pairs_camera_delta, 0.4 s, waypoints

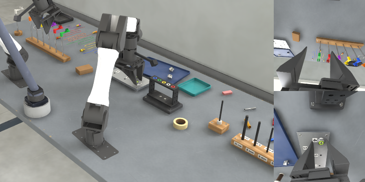R 5 -47 1743, -3 86 50, -54 41 -73, 40. L -426 -279 1816, 23 72 66, -64 -40 65, 75. Camera 885, 3 -86 -51

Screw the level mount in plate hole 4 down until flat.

R: position x=-3 y=+4 z=+0 rotation rx=+0.7 ry=-33.6 rz=-19.3 grip=-1 | L: position x=+0 y=+0 z=+0 rotation rx=-0.1 ry=-0.1 rz=+0.1
